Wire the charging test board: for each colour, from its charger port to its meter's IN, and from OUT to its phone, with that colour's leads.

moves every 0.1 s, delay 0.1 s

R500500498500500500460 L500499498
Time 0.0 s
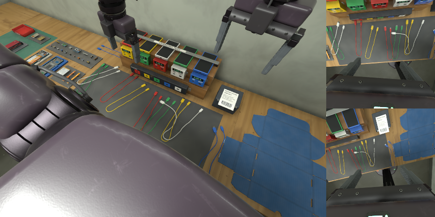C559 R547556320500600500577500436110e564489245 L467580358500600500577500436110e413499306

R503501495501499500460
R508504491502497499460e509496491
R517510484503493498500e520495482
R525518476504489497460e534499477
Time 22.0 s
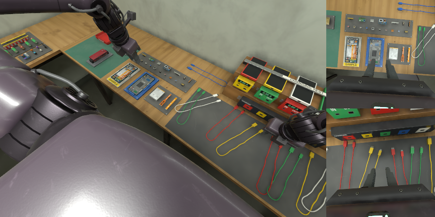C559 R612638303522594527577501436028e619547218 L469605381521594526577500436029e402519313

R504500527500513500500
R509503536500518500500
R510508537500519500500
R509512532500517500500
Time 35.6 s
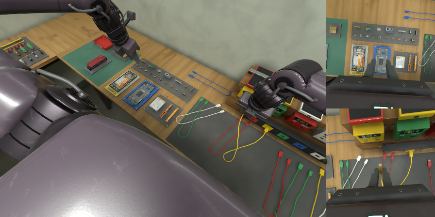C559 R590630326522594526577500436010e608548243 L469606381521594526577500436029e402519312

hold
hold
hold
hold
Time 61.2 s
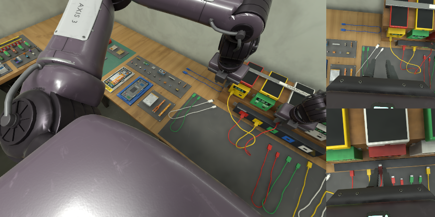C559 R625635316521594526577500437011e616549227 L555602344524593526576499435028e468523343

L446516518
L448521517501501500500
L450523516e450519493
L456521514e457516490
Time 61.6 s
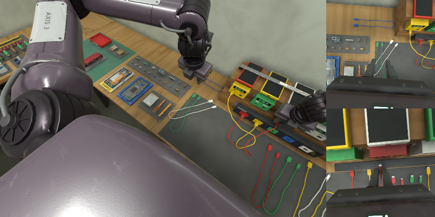C559 R625635316521594526577500437011e616549227 L532608353525593526574499433028e442531344

L464516511e466517490
L475511507e476514492
L485505504e487508495
L493501502
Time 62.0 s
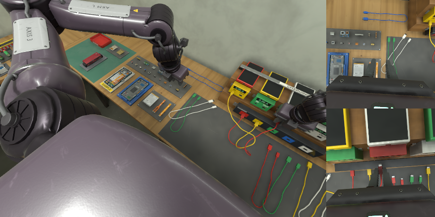C559 R625635316521594526577500437011e617549227 L516616358525593526574499433028e426538340

hold
hold
hold
hold
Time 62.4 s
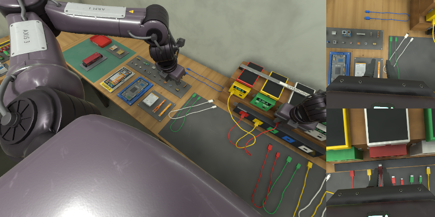C559 R625635316521594526577500437011e616549227 L514617359525593527574499433028e424539339

hold
R501499498 L501499498
hold
hold
hold
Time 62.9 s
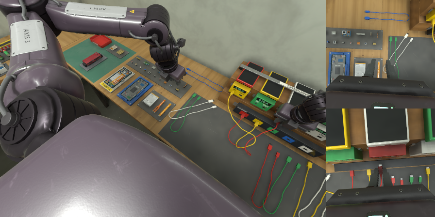C559 R625635316521594526577500437011e616549227 L514616359525593527574499433028e424539339

R501499500
R503499502
R503499503500501499500
R503499504
R503499503
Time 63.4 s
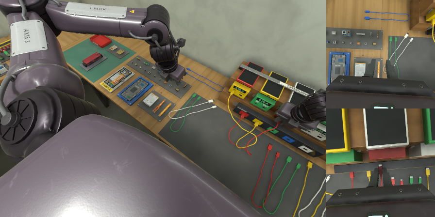C559 R626635317522594526577500436011e616549228 L514616359525593527574499433028e424539339

R503499502
R503499502
R503500503
R503499503
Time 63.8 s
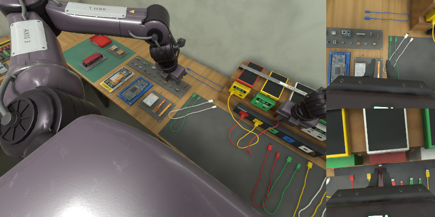C559 R628635319522594525577499436011e615549229 L514616359525593527574499433028e424539339

R503499503
R505499505501500500500
R506499506
R506499506 L501500500
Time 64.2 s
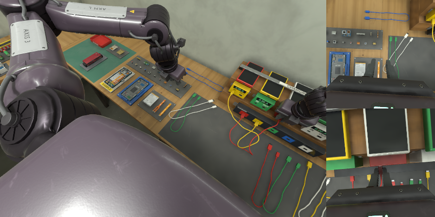C559 R629635320521594525577499436011e615549232 L514616359525593527574499433028e425539340

R506499506
hold
hold
hold
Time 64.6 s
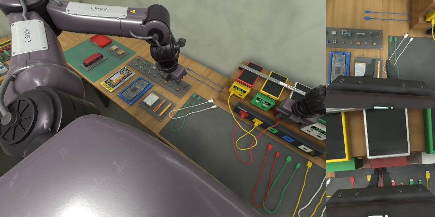C559 R630635321521595524577499436011e615549234 L515616359525593527574499433028e426539340

R503499502503500499511
R500499498
R499499498
R499497497
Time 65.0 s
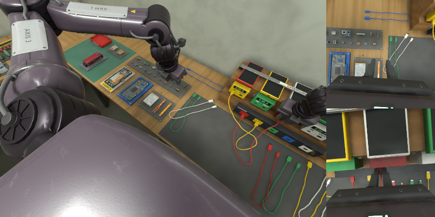C559 R629635321521594526577500436011e615549231 L515617359525593526574499433028e425539340

R497490491
R498484482500501500500
R504488465500502500500e510494472
R512497450501504499500e511495456
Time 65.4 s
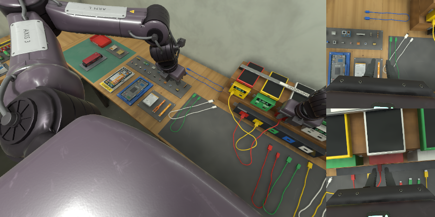C559 R628632317522594526577500436022e617548226 L514617359525593527574499433028e424539339

R519509442501505499500
R521519441501505500507
R520523449501504500500
R516524460500503499500
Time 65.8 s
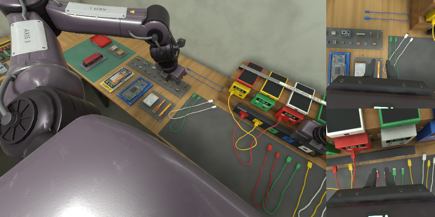C559 R635635294524593526572500431022e621548205 L514617359525593527574499433028e424539339

R509521475500502499500
R504517487
R501509495
hold
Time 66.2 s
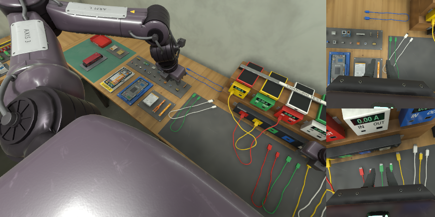C559 R640644282526593526570500429029e620552195 L514617359525593527574499433028e424539340

hold
hold
hold
R499507500500500501500
R499516500499501501500e501504510
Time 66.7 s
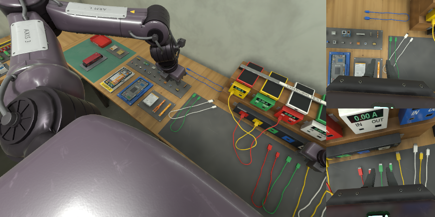C559 R640645282526593526570500429029e620552194 L514617359525593527574499433028e424539340

R500523500499501501500e501505512
R500525500
R499524500499500501500
R499520499
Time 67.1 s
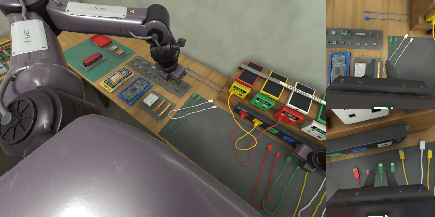C559 R640656282524594524569500428029e620554198 L514616359525593527574499433028e424539339

R499514499
R500509499
R500504499
hold
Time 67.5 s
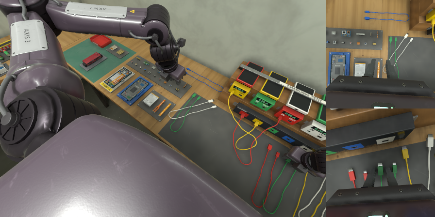C559 R641661282524594524569500428029e620558200 L514616359525593527574499433028e424539339

R499501499500500500471
hold
hold
hold
hold
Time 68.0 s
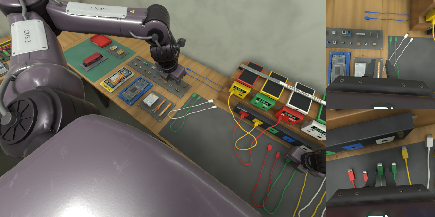C559 R641661282524594523569500428015e620558201 L514616359525593527574499433028e425539340

hold
hold
hold
R498490501
R497478502
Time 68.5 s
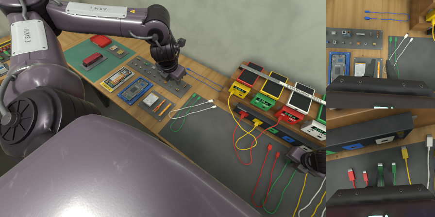C559 R640661282524594523569500428014e620558201 L514616359525593527574499433028e425539340

R494462506501499500500e501486498
R486453511500498500500e502481502
R477452519500497500500e501483512
R471460527500496500500e500488522
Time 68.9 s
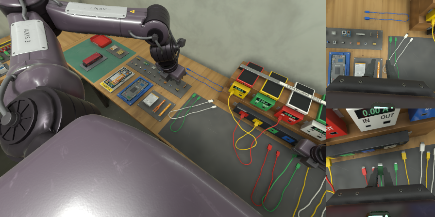C559 R636644286524594525571501429014e620552199 L514617359525593527574499433028e424539340

R468483534499495500500e500495535
R469508537500495500500
R478527530500496500500
R490533520500497500500
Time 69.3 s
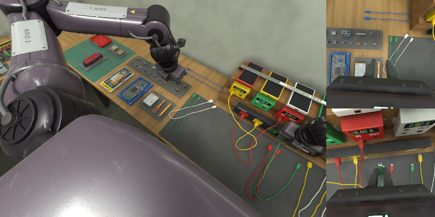C559 R624641301522594526576500435014e620550211 L515617359525593527574499433028e425539339

R498528510
R501518505
R501508502
hold
